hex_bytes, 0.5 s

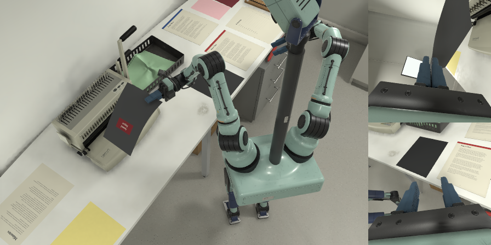R 415 1398 1398, -82 57 0, 0 0 100, 47. L -202 1309 1011, -78 0 -63, 0 100 0, 6. Camera 1585, -3 83 56, 100 4 0

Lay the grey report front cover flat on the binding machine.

8008008008008008007ED87FD487DE5C1800906FFF
